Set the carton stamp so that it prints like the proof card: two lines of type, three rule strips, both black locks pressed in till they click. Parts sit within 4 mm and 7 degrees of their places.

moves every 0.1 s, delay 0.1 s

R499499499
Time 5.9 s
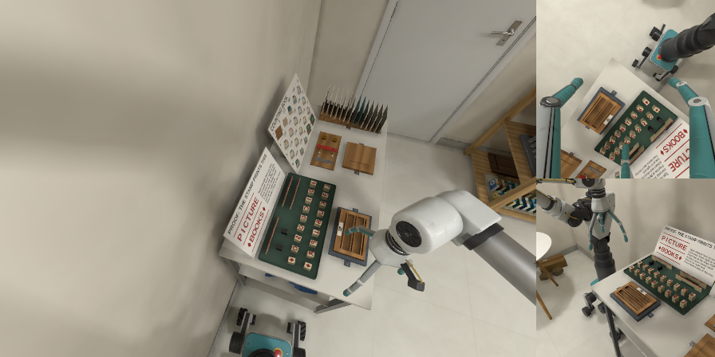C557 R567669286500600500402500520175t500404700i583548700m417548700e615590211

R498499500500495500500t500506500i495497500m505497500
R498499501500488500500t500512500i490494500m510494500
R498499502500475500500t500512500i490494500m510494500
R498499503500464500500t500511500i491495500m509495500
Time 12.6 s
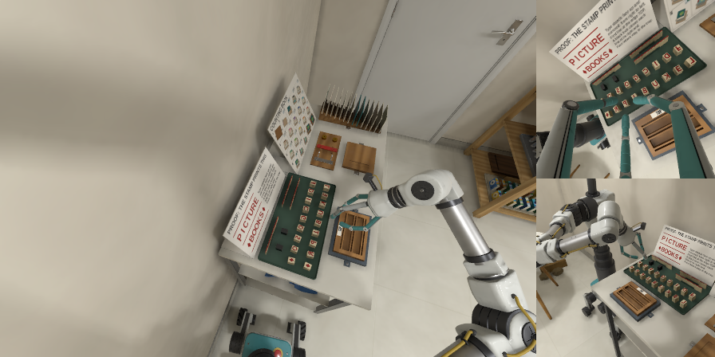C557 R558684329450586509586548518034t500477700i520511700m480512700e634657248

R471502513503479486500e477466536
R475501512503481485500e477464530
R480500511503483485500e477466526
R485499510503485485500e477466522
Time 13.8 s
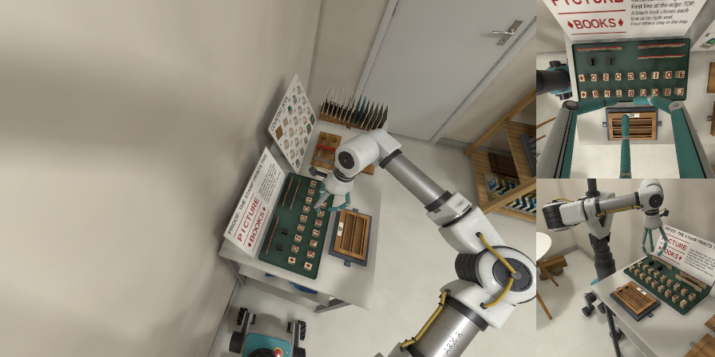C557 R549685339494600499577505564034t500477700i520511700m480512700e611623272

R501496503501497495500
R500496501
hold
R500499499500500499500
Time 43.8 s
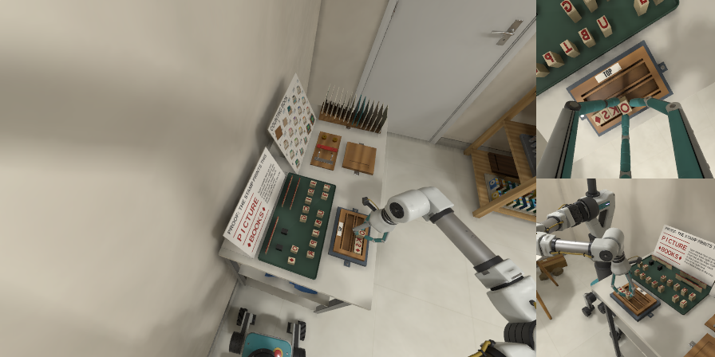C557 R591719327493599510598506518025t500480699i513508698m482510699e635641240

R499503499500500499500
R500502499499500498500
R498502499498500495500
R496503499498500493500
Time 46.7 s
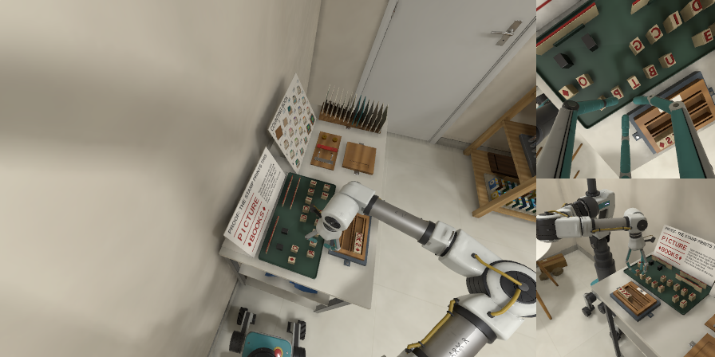C557 R547719319503600506599496515033t500477699i520512700m479511699e619631268

R445504490500502500500
R461509492
R477512496
R490510498
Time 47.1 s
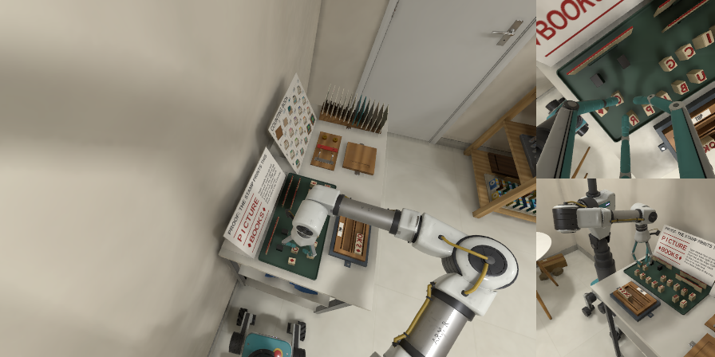C557 R529720314503600506599496512033t500477699i520512700m479511699e606625278

R497505499500500501500
R499501499
hold
hold
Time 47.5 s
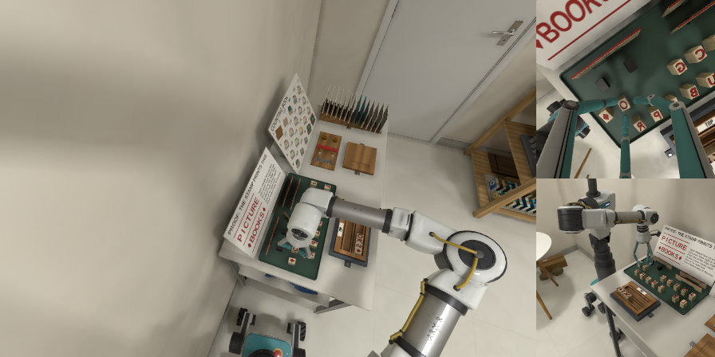C557 R526722314502600506599497512033t500477699i520512700m479511699e605627280

R499504499500501500500
R499509499
R499512499
R499510499
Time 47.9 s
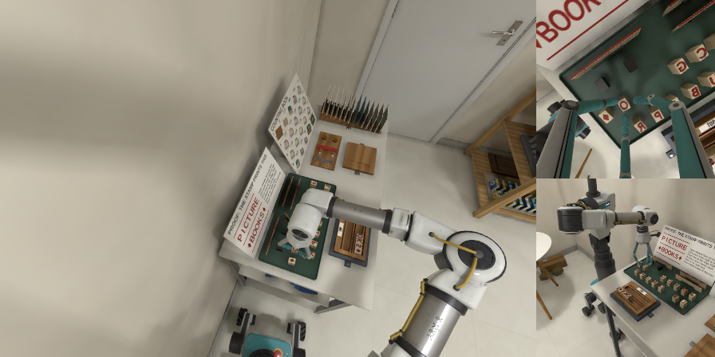C557 R526724314502600506599497511033t500477699i520512700m479511699e605628280

R499506499
hold
hold
hold
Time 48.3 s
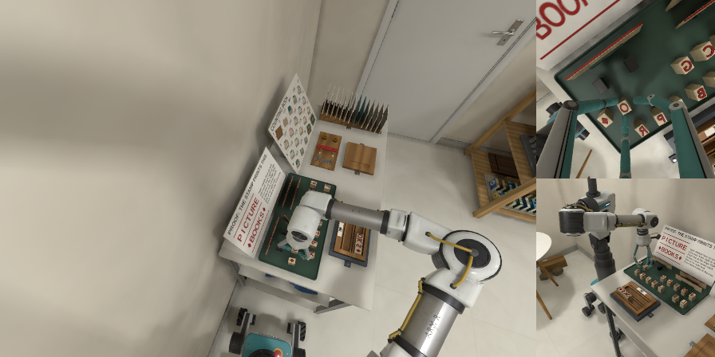C557 R526727314502600506599497511033t500477699i520512700m479511699e605629281

Rt500502500i497498500m503499500
Rt500508500i493496500m508496500
Rt500503500i498499500m502499500
Rt500503499i496498498m505497498
Rm504495497
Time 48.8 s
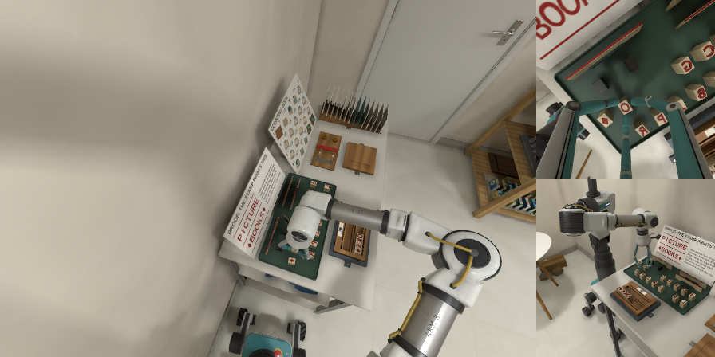C557 R526727314502600506599497511026t500481700i515509700m482512700e605629281

Rt500505499i495497499m507494498
R499497499t500506499m505494499
R499489499
R500478500
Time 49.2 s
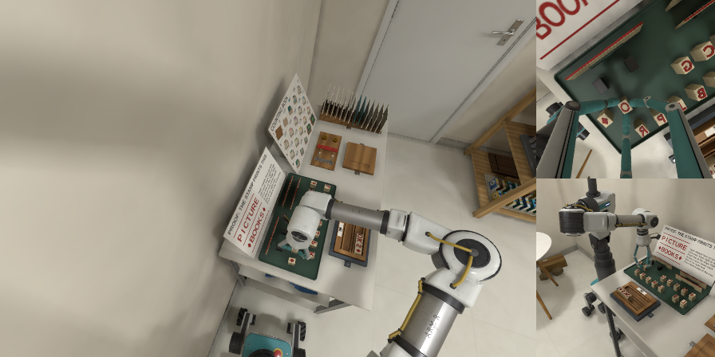C557 R526727314502600506599497511023t500480700i512507698m483511700e605629281

R503466501e507485488
R510460502e510483483
R527467506500500501500
R543481510501499502500m505493498
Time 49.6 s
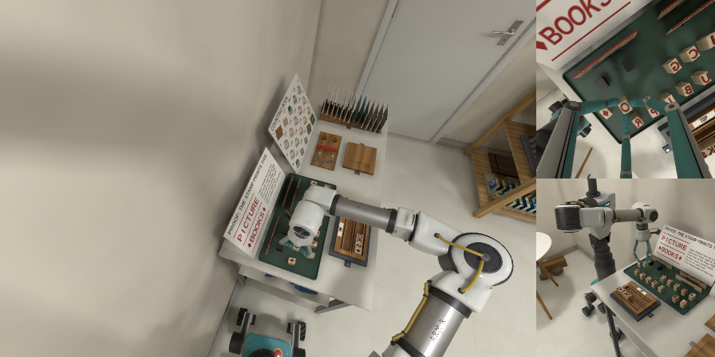C557 R528718315502600506599497511023t500481700i512507699m483511700e606625278

R558494514501499502500
R563498516501498502500
R565499516501498502500
R564499515501498502500e532517460
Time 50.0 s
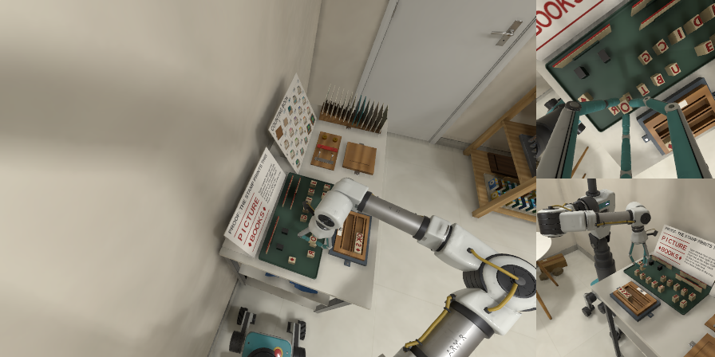C557 R545714320499600507599500512023t500480700i512507699m483511700e619629267

R564499515501498502500e528514462
R564499516502498502500
R564498516
R564499515502498501500
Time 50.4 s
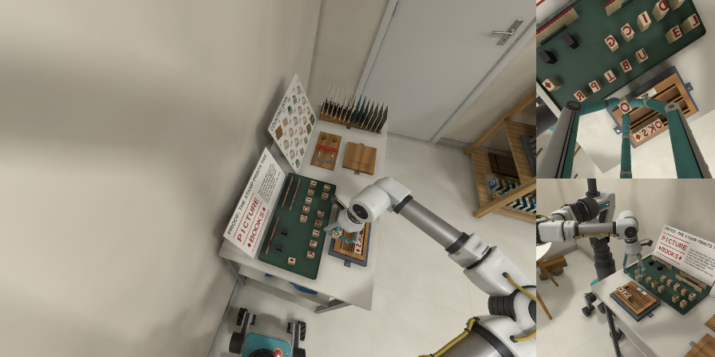C557 R567713325496600508599503515023t500480700i512507699m483511700e629633253

R559501514501498501500
R552504513501499501500
R534511508501499501500
R517516504e503507496
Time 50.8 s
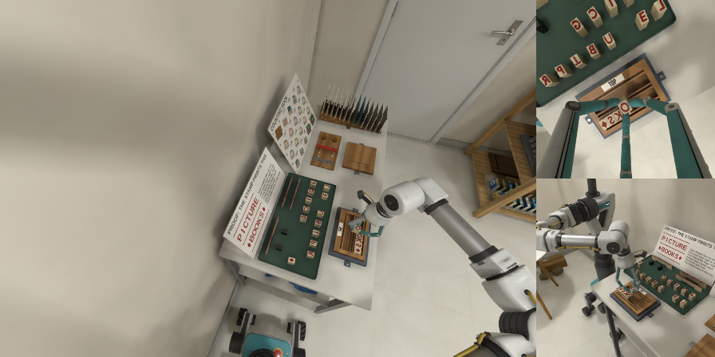C557 R588714331493599509598505517023t500480700i512507699m483511700e633639245

R505513501
hold
R498501500
hold
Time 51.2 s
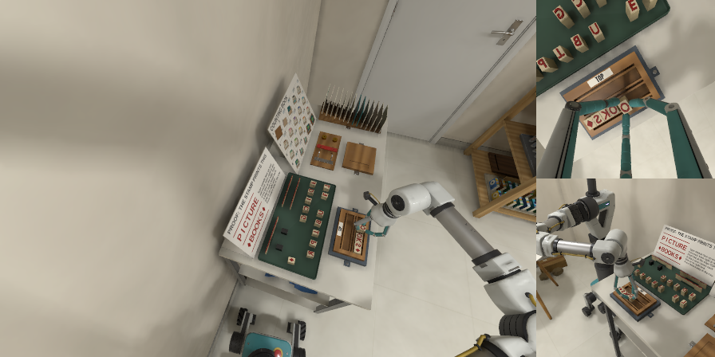C557 R593719333492599510598506518023t500480700i512507699m483511700e634641244

hold
R498500497500501500500
R497501495500502501500
R498503495
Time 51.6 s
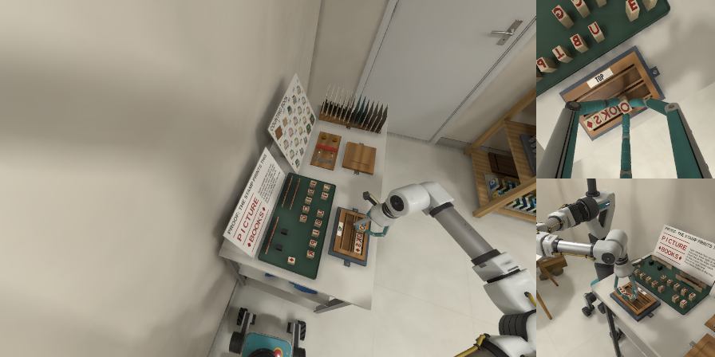C557 R593719333493599510598506518023t500480700i512507699m483511700e634641244

R499503497
R500503498499501499500
R499502499499501498500
R497502499498500495500
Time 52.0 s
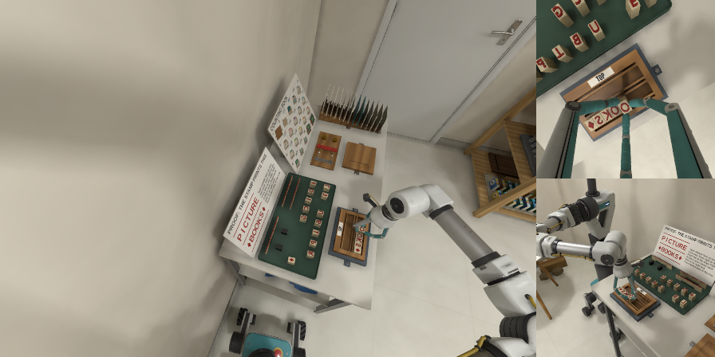C557 R592720332492599510599506516023t500480700i512507699m483511700e635641243

R495503499498500494500
R494504498498500493500
R495505497498500494500
R496503498
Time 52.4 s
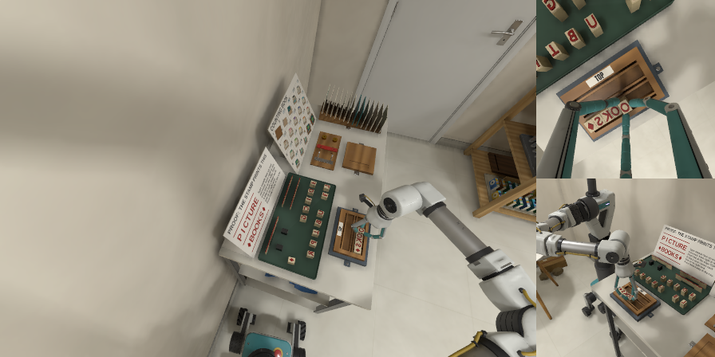C557 R592722331498600508599501515023t500480700i512507699m483511700e633640246

hold
R498500499500500499500
hold
hold
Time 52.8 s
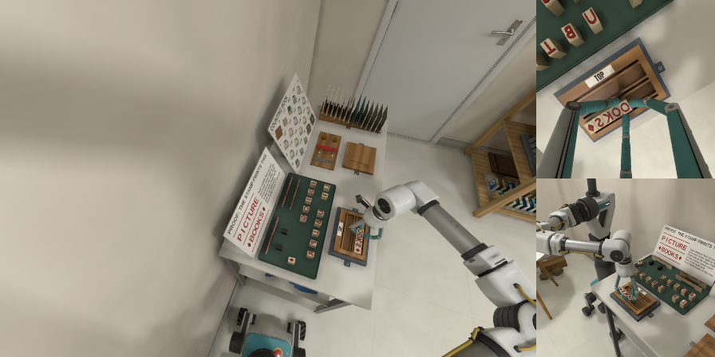C557 R592723331501600506599498516023t500481700i512507699m483511700e632640248

R499499499t500504499i499500499m503495498
R499500499t500501500i499500500m501498500
Rt500499500i501500500m499500500
Rt500499500i501500500m499501500
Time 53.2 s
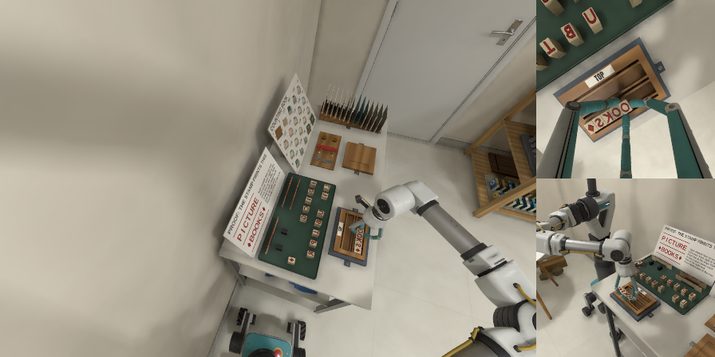C557 R592723331502600507599497516023t500480700i512508698m483511700e632640248

R499498499t500498500i502501500m498501500
R499495499t500497500i503501500m498501500
R498487499t500497500i503502500m497501500
R495480500t500499500i505503501m499500500
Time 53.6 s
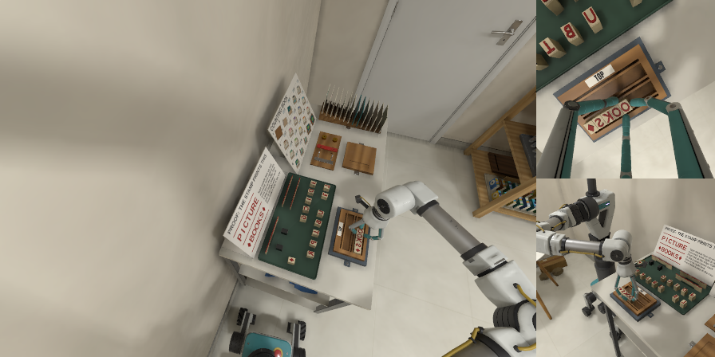C557 R592723331502600506599497516029t500477700i515509699m480513700e632640248

R483480504
R468485509i503502501
R452493514m500499500e481489533
R442499516499501500500i501500500e475489540
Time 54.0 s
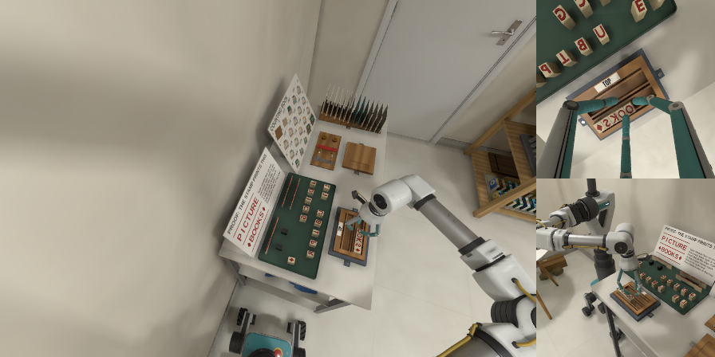C557 R585717333502600507599497515034t500477700i519511700m480513700e630637251

R438502518i501500500
R437503518500502500500
R440505516
R447506515
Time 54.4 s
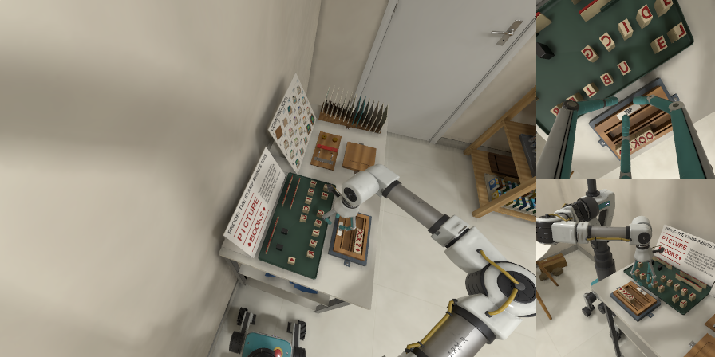C557 R564718339502600506599497514034t500477700i520512700m479512700e621634266

R462510510
R478512505500500500500
R491510501
hold
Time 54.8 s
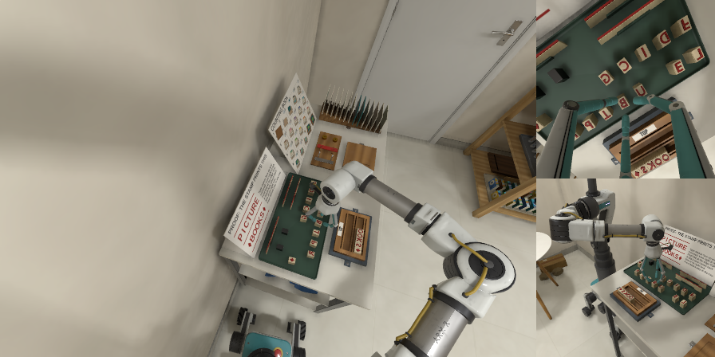C557 R553722342503600506599497514034t500477700i520512700m479512700e613634276

hold
hold
R499505499500501500500e500502501
R499510499500503500500e500502501
R499512499
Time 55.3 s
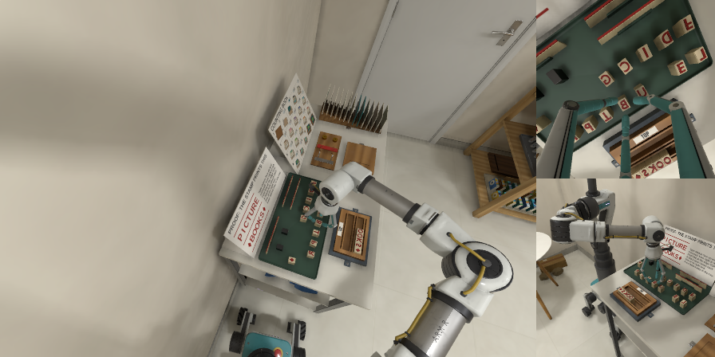C557 R552723342502600506599497513034t500477700i520512700m479512700e612635276

R500509499
R499504499
R499502499
hold
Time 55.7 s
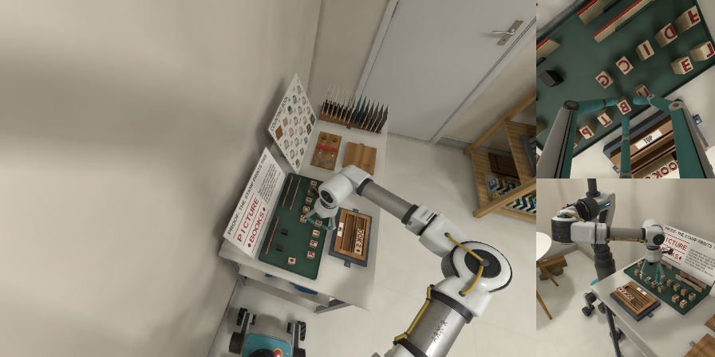C557 R552727342503600505599497511034t500477700i520512700m479512700e612635276

hold
hold
Rt500504500i497498500m503498500
Rt500509500i492496500m508495500
Rt500503499i497498499m503498499
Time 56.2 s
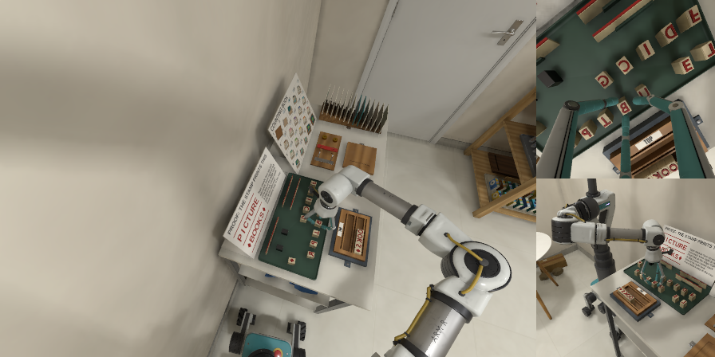C557 R552727342503600505599497511030t500479700i518511700m481511700e612635276

Rt500504498i496498498m506496497
Rt500503498m505495497
Rt500507499i496497499m507494498
R499497499t500506499
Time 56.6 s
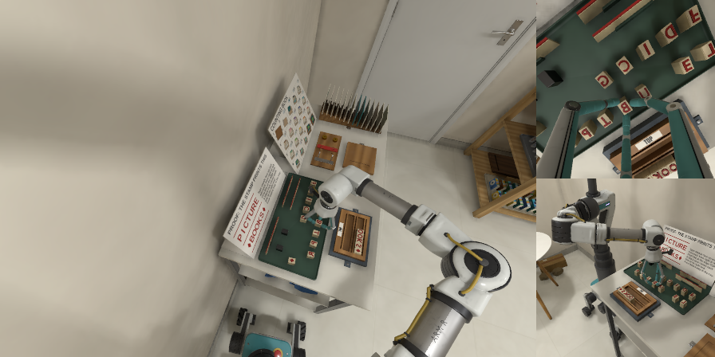C557 R552727342503600505599497511024t500480699i513508698m483511699e612635276

R499489499
R499478499
R502466499i498499500m505492498
R509460498501499501500
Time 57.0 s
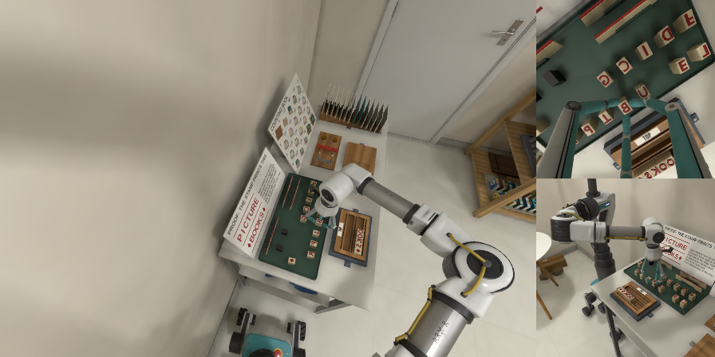C557 R552723341502600505599497511023t500481700i512507698m483512700e612634276

R525467496501499502500
R541480494501498503500
R555492492501498503500e532509463
R561497491502497503500e533512459
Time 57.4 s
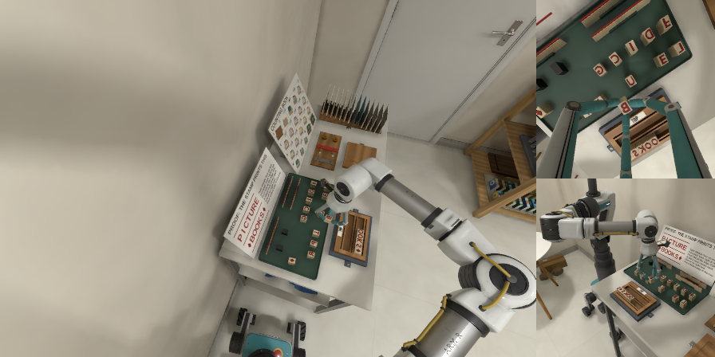C557 R562713341500600507599499513023t500481700i512507698m483511700e618632269

R564499491502497503500e531513458
R563500491502497503500e527514460
R558502492502498503500
R549504493501498502500
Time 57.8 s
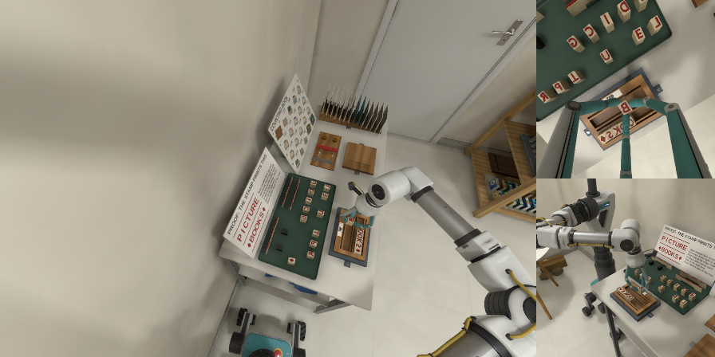C557 R583713338495599509599503516023t500481700i512507698m483511700e628636255

R532511494501499501500
R516516498
R504513499
hold
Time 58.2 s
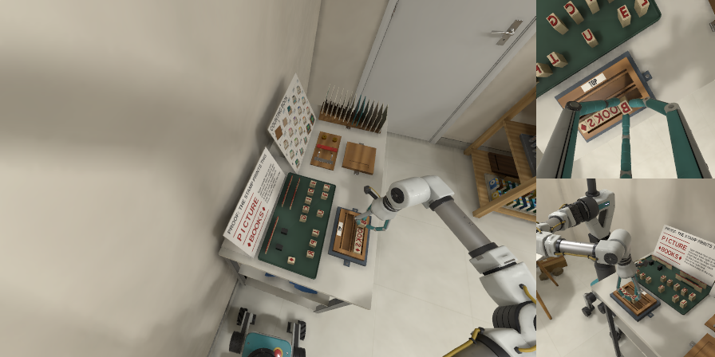C557 R594718338493599510598505517023t500481700i512507698m483511700e632641248

R498501499
R498499499500500500500
hold
hold
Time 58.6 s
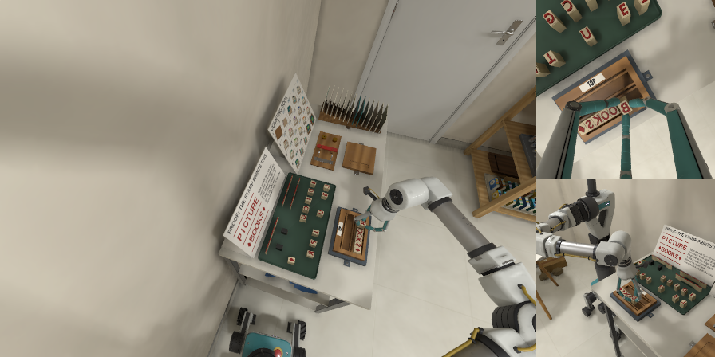C557 R594719338493599510598505517023t500481700i512507698m483511700e633641248

R498500497
R497502496499500500500
R497503496
R497504498
R499503499499500499500
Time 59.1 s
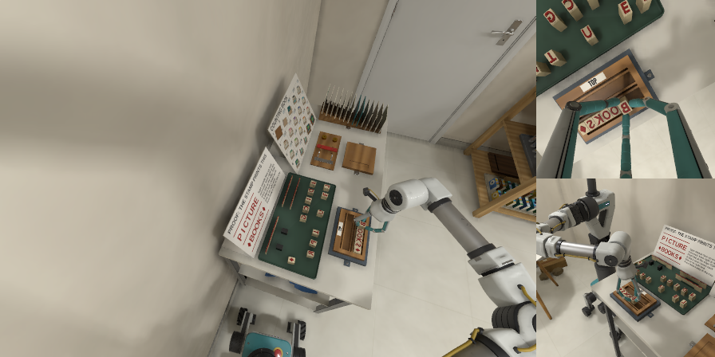C557 R594720337493599509598505517023t500481700i512507698m483511700e633642248

R499502499499500498500
R498502499499500496500
R495503498498500494500
R494504498498500493500
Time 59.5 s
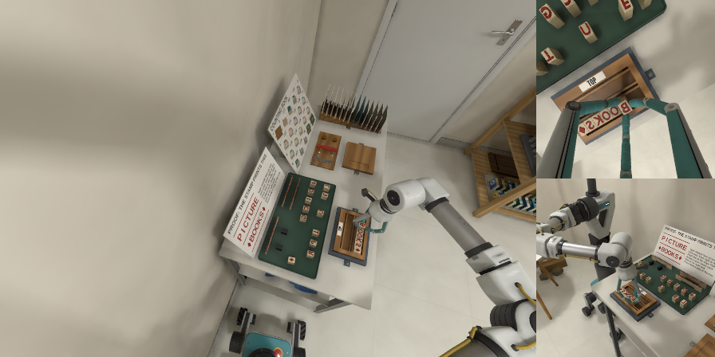C557 R594721337495600508598504517023t500481700i512507698m483511700e632641249

R494505498498500493500
hold
hold
hold
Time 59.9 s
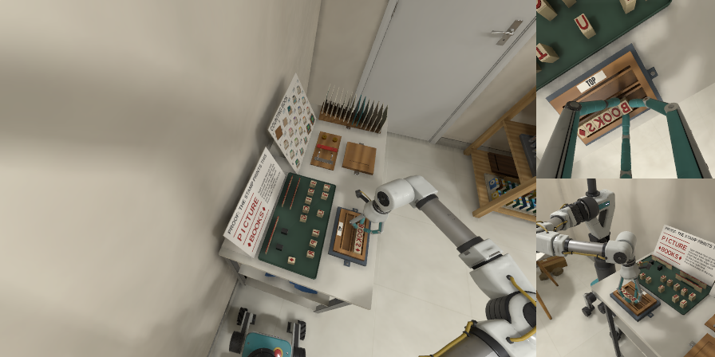C557 R593723336503600506598497517023t500481700i512507698m483511700e631640252

R498499499t500504499m504494498
R498500499t500501500i499500500m501498500
Rt500499500i501500500m499500500
R499500499t500499500i501501500m499501500
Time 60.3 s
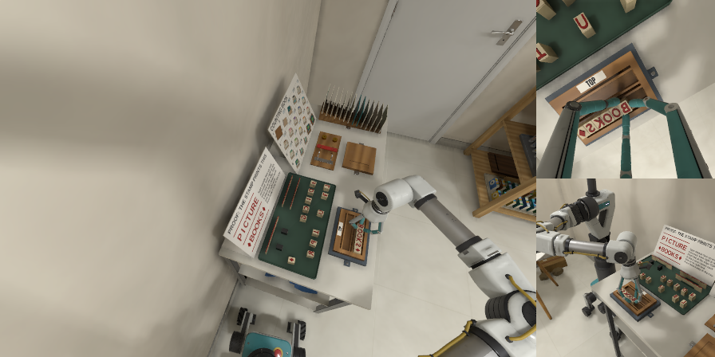C557 R593724336503600506598496517024t500480700i512507699m482511700e630640252

R499498499t500498500i502501500m498501500
R499495499t500497500i503501500m498501500
R498487499t500497500i503502500m497501500
R495480497i505503501m499500500
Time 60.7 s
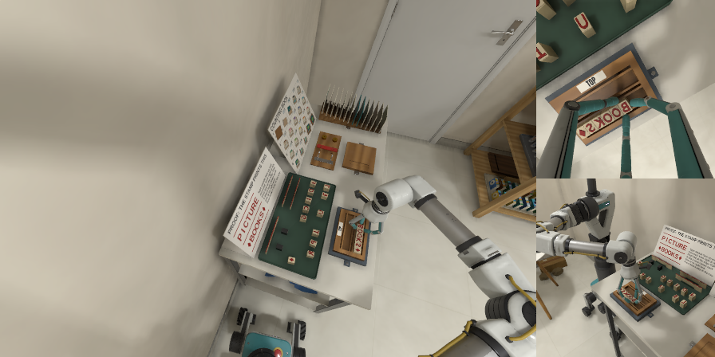C557 R593723336503600506598496517029t500477700i514508699m480513700e630640252

R483479492500499500500i505503501m500499500e498490500
R468484486
R453491479500498500500m501499499
R444497475500497500500
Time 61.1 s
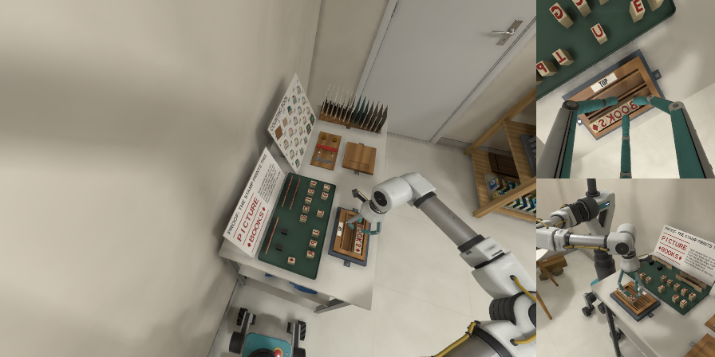C557 R586717333503600506598496518034t500476700i519512700m479512700e630637252

R439500473500497500500t500501500
R437501472499497500500e489492517
R437502472499497501500e487491518
R438501472500497501500
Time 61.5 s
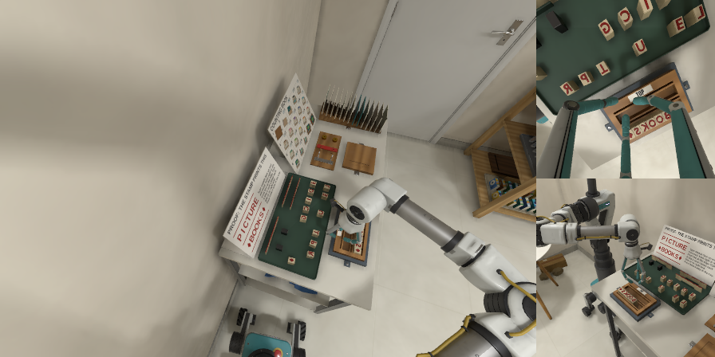C557 R566717323503600506598496521033t500477700i519512700m480512699e627634256

R438501472500497501500
R438501473500497501500
R437502473500497501500
R438502473500497501500e471490532
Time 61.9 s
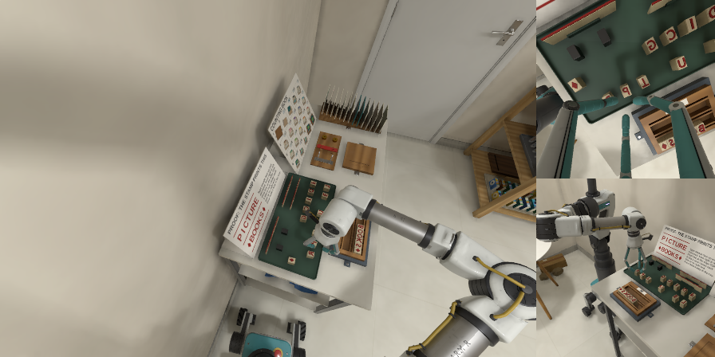C557 R545718314502600506597496525033t500477700i519512700m480512699e620630265

R442502473500497500500e468489531
R448503476e468491529
R463508483499498501500e477498521
R478512490e487504513
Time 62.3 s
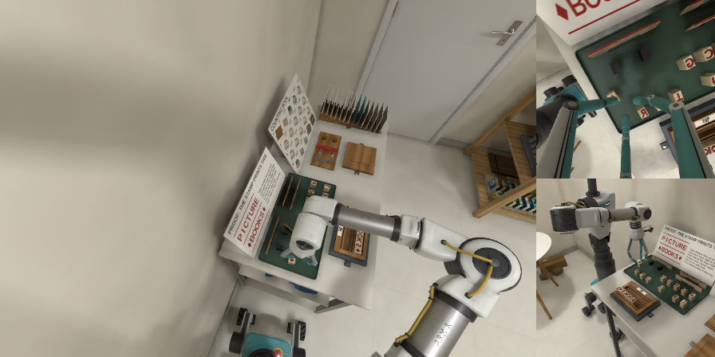C557 R526719305502600507596496528033t500477700i519512700m480512699e609626276

R491511495e498507505
Re502506501
hold
R499498500501500500500
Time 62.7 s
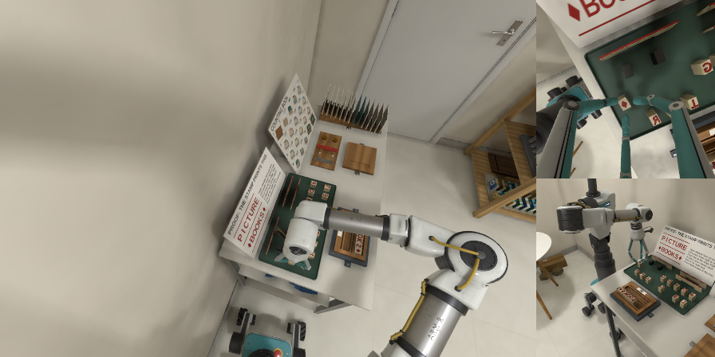C557 R522723303501600505596497529033t500477700i519512700m480512699e605627280

hold
R499499500
R499500500
R499505500
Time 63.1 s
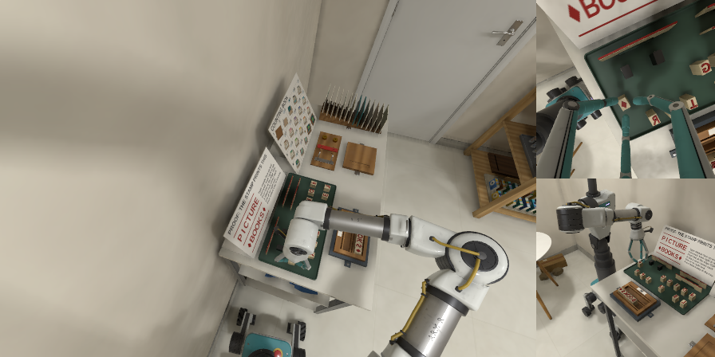C557 R522722303501600506596497529033t500477700i519512700m480512699e605627280

R499510500
R499512499
R499510499
R499506499500500499500
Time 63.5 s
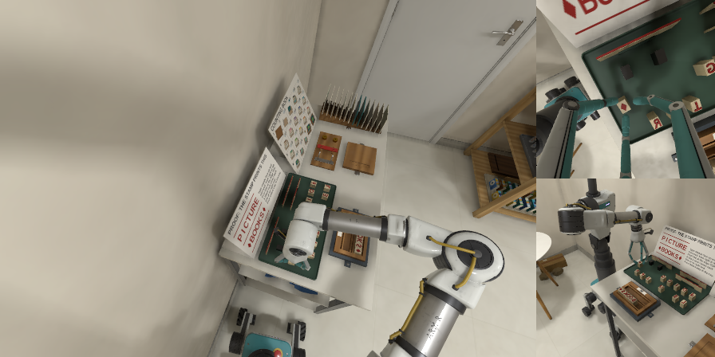C557 R522726303501600506596497529033t500477700i519512700m480512699e605628280

hold
hold
hold
Rt500504500i498498500m502499500
Rt500509500i493495500m506496500
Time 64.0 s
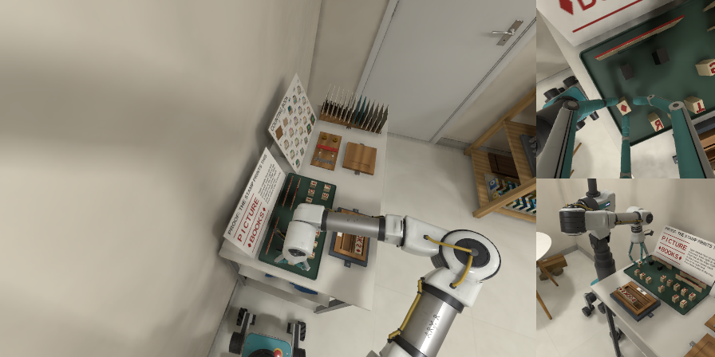C557 R522727303502600506596497529033t500477700i519512700m480512699e604629281

Rt500506500i491494500m510494500
Rt500502499i498499499m502497499
Rt500503497i499500498m503495497
hold
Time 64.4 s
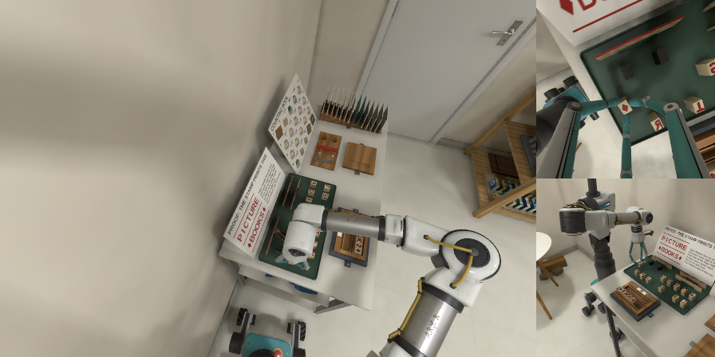C557 R522727303502600506596497529023t500481700i512507699m483512700e604629281

R499497499
R499488499t500503500
R500477499
R503465501
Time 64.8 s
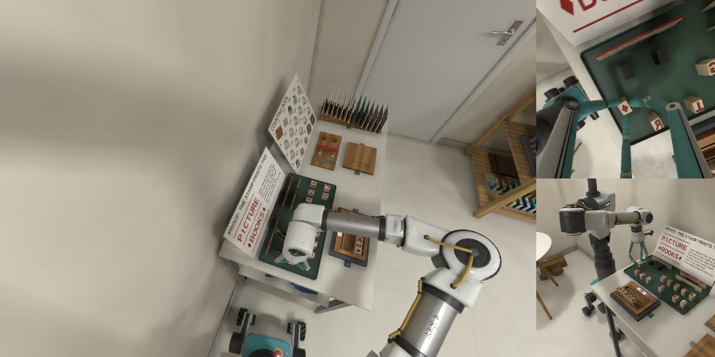C557 R522726303502600506596497529024t500481699i512507698m482512699e604628281

R510460505500501501500
R526468513e525495474
R542482521500502502500e535505467
R554493526501502502500e537512464
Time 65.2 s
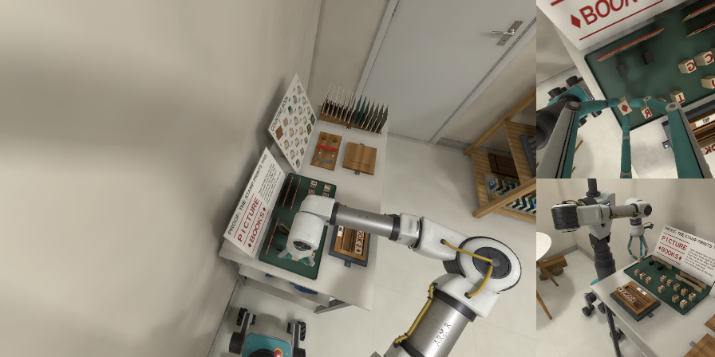C557 R526714305501600506596497528024t500481699i512507698m482511699e609625276

R559498529501503502500
R561499530501503501500
R560500530501503501500
R560499530501503501500
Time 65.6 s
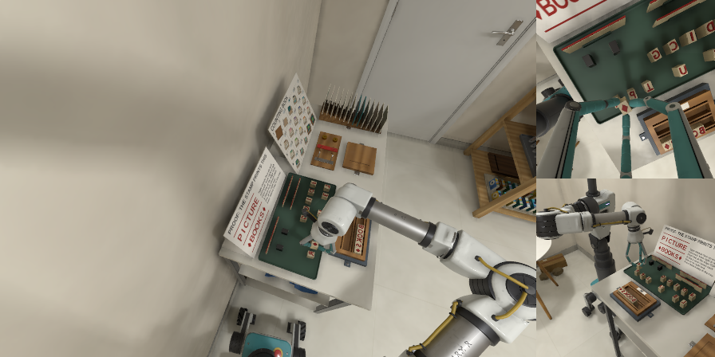C557 R545713316498600507597500525024t500481699i512507698m482511699e621630264

R560499530502503502500e520514474
R560498530e517512475
R561499530502503502500e513511481
R560499530
